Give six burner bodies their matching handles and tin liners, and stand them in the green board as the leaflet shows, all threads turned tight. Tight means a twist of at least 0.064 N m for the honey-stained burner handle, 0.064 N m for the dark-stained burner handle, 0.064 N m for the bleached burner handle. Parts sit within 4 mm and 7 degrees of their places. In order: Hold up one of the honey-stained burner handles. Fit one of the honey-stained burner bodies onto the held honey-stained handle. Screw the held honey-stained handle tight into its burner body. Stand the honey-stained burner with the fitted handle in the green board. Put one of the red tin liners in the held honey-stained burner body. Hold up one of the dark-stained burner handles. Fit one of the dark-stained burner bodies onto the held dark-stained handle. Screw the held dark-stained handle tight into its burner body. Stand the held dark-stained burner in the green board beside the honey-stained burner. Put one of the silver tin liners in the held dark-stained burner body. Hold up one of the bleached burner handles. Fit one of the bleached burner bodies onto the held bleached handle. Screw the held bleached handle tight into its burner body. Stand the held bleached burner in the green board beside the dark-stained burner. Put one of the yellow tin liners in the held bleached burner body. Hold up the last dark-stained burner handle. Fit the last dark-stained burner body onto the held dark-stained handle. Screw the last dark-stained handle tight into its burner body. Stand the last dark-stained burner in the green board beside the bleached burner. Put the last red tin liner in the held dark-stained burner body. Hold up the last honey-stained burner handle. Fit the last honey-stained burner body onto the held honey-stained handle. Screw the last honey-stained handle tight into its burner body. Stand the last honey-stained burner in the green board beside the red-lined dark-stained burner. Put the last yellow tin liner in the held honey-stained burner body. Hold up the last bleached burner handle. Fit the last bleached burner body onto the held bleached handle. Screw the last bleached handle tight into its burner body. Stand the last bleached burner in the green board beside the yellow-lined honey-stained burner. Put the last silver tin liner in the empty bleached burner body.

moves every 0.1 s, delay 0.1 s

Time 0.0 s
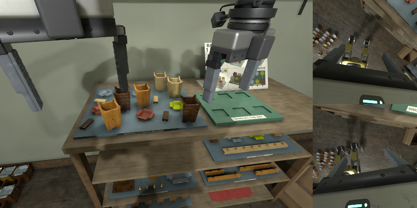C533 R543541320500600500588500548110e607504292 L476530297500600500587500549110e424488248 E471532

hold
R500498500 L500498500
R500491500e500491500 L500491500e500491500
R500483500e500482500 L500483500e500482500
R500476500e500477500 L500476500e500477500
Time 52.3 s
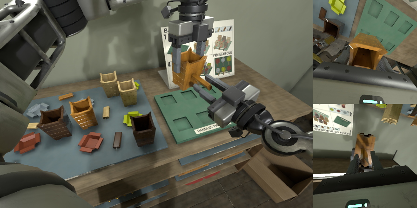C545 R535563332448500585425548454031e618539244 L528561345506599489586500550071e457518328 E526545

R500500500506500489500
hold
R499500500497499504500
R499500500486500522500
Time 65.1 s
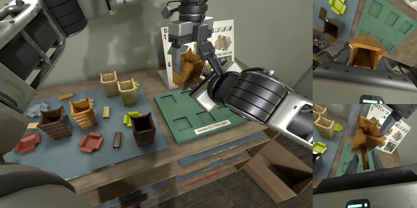C545 R535565336499553585566437540032e598557261 L528561345506599489586500550071e457518328 E526545

hold
hold
R499502500495500508500
R498503500488500520500
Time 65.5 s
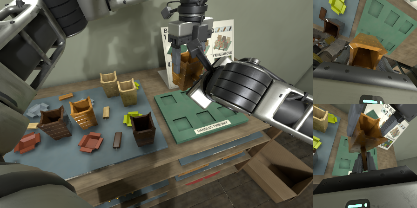C545 R535565336502555583566437540013e597556262 L527561345506599489587501550071e457518328 E526545

R497503499482500529500e505507493
R497502498480500532500
R496502498480500532500
R496502498480501532500
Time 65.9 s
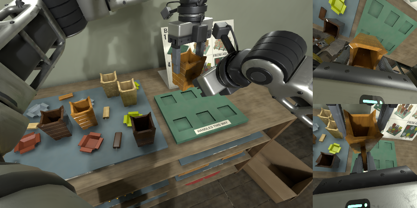C545 R534565335476570567584481551013e599559259 L527561345506599489586500551071e457518328 E526545

R497501498484500525500
R498501499492500513500
hold
hold
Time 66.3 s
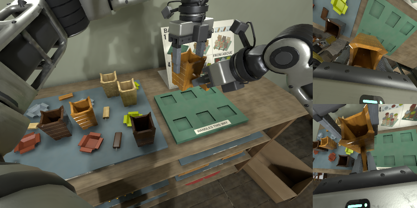C545 R533566335457570556585512550014e598563257 L527561345504599488586503551071e458518328 E526545

hold
R500500500502499496500
R500500500505499491500 L501499500501501498521
R500500500504499493500
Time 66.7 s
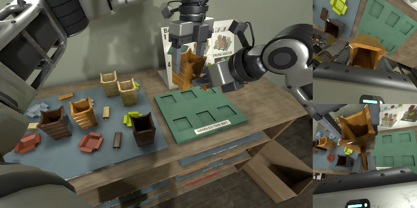C545 R534566335460571558586507551013e598563257 L527561345504599489586502551072e458518328 E526545

hold
hold
L499498500
L498479502500499500500
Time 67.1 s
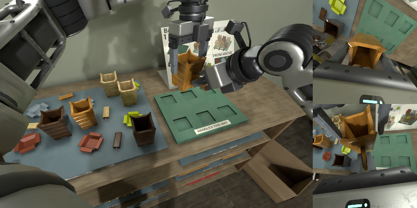C545 R534566335463572559586502552013e599562258 L528560345506599489587501550092e457518328 E526545

L496458502500497500500
L489447498499489499503
L477449493499481499500
L461464485499475500500
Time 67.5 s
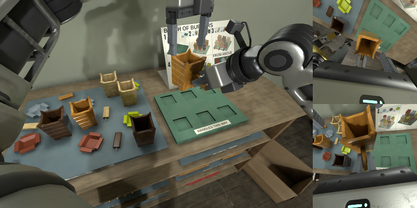C545 R534566335463572559586502552013e598562258 L524543345508599489580500559095e457511326 E526545

L450483478498473500500
R499500499500501500500 L444500475497471500500
R499501499 L442509476497470500500e434509483
R500501499501501500500 L441514479497468500500
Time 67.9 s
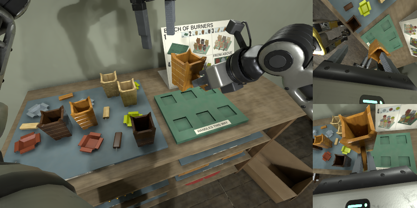C545 R533566334463572559586502551013e599562258 L503537336512599491550502587095e436509323 E526545

L441517481497467500500
L441520485497467501500
L440521489497466501500
L440523491497465501500
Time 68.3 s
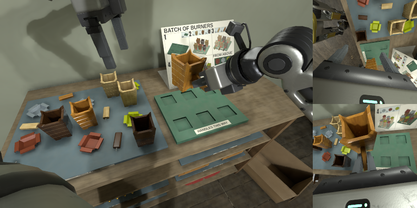C545 R534566334463571560586502550013e599562257 L478544329516599495504505600095e409517311 E526545

L440524492496464501500
L441524492496464502500
L441523492497465502500
L441523492497465502500e478530451
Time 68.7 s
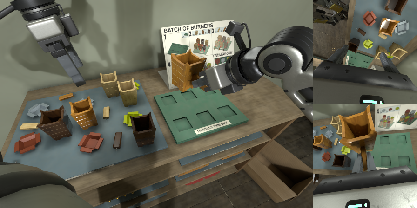C545 R534566334463571560586502550013e599562257 L449556325517599500447509584095e388533287 E526545

L440523492496464502500e482526449
L440524493496464502500e486513446
L440523493497465502500e489497443
L440523492497466503500e493483446
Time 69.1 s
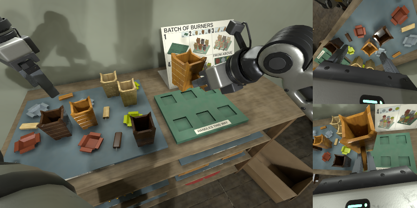C545 R534566334463571560586502550013e599562257 L423566322514599503411512545095e381539263 E526545

L440523492497467503500e497481452
L442527493497468503500
L446533493497469503500
L455542494498470503500
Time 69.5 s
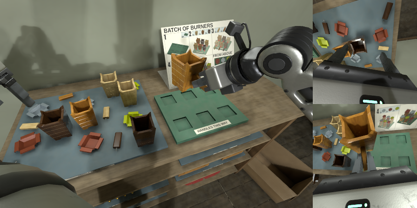C545 R534566334463571560586502550013e599562257 L399578319509600503400509498095e381533247 E526545

Re500501500 L464550495498471503500e502503488
L477556497497473503500e501507497
L489559499497475503500e500506506
L497554500498480502500e499505509
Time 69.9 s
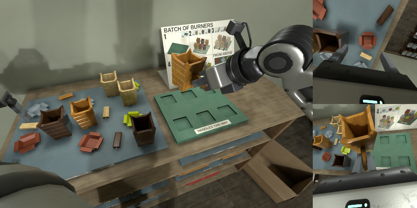C545 R534566334463571560586502550013e599562258 L388597317504600502408505462095e381534244 E526545

L500543500500487501500e499504508
L501525500500493501500e500505507
Le500503502
hold
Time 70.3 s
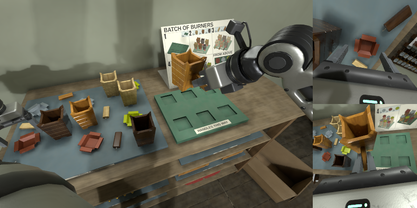C545 R534566334463571560586502550013e599563257 L388613317502600501416502446095e381537247 E526545

hold
hold
hold
L499504497500500501500
L498509495499500502500
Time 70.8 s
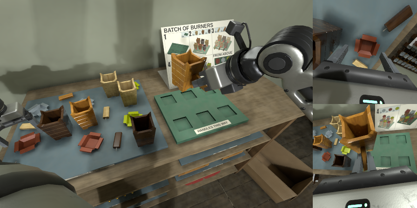C545 R534566334463571560586502550013e599562257 L388613317502600501416502446095e381537248 E526545

L498514496499500502500
L499517499
L500514500
L500509501
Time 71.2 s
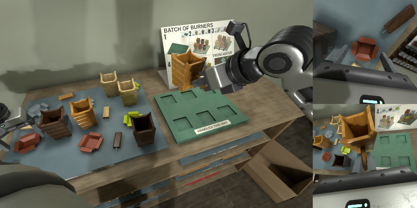C545 R534566334463571560586502550013e599562257 L387618316500600500416500446095e381536249 E526545

hold
L500501500
hold
L500500499500500500478
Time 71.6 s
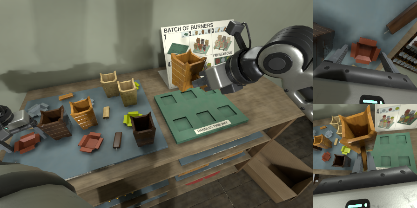C545 R534566334463571560586502550013e599562257 L387620316500600500416500446095e381537250 E526545

hold
hold
hold
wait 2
L500481501
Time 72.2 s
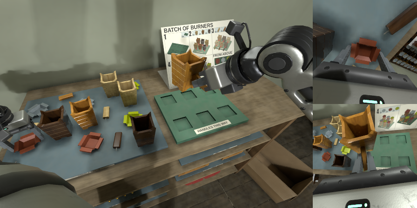C545 R534566334463571560586502550013e599562257 L387620316500600500416500446077e381537250 E526545

L500460501e501497489
L500445499e501494485
L502439500e501493490
L512439502e500493498
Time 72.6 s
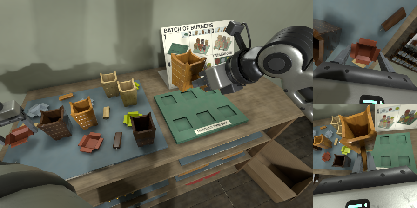C545 R534566334463571560586502550013e599562258 L387606316500600501416500446077e381535245 E526545

L525443506e498494508
L540454509499501500500e497496519
L552463511e497498530
L559471513e498498539
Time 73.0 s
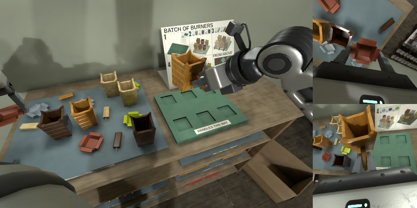C545 R534566334464571560586502550013e599563257 L397583318500600500415500447077e381533248 E526545

Re500500500 L562475513e501498546
L562477514e506499553
L562477513499501500500
L561477513
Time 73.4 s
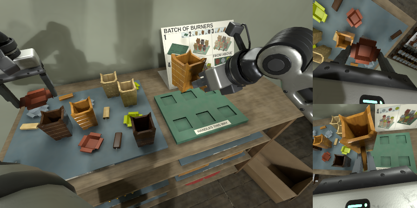C545 R534567334464571560586502550013e599563257 L422571324499600500415499447077e381532267 E526545

L561478513
L561478514
L561477514500501499500
L561477513
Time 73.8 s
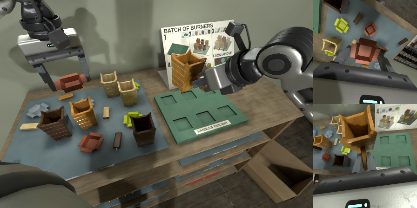C545 R534567334464571560586502550013e599563257 L449562329499600499415499448077e391531294 E526545

L562477513e550489550
L562478513500501500500e551475540
L562479513e551465530
R500499500 L562481513e551460521
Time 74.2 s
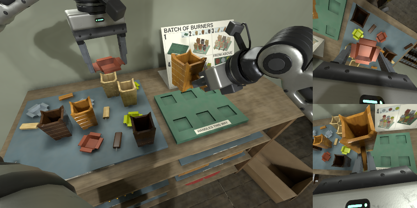C545 R534566334463571560586502550013e599562257 L475551335499600498414498449077e412524315 E526545

L563484514e554462515
L564488515e559472513
L564492514500501500500e562484511
L560497513e559492507
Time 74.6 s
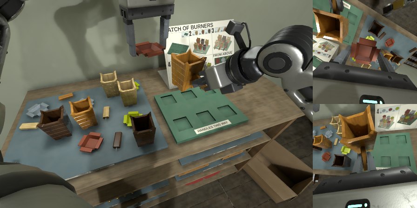C545 R533566334463571560586502550013e599562258 L502544341499600498414498449077e436509323 E526545

L554502512e552496502
L539508510
L525513506
L511511504
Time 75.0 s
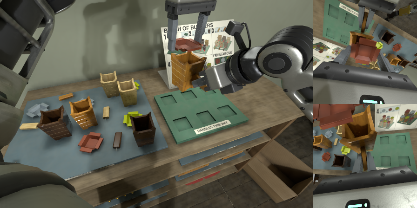C545 R533566334463571560586502550013e598562258 L524544345498600498414497450077e459507325 E526545

hold
hold
hold
hold
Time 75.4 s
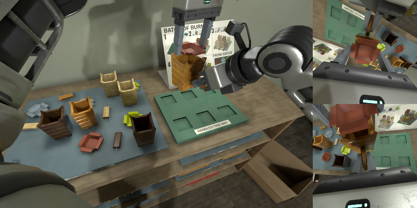C545 R533566334463571560586502550013e599562258 L527547346498600498414498450077e461508325 E526545

L499507499500500499500
L499514499
L499516499
L500513499
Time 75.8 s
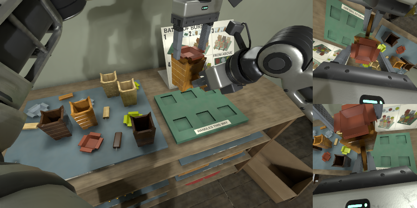C545 R534566334463571560586502550013e599562257 L527551346499600498414499450077e460510326 E526545

L500509499
L500507500
hold
hold
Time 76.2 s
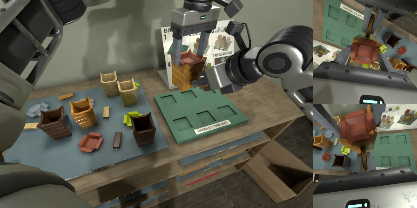C545 R534566334463571560586502550013e599562257 L527555346499600498414499450077e459511326 E526545

hold
L500500500500500500515
hold
hold
hold
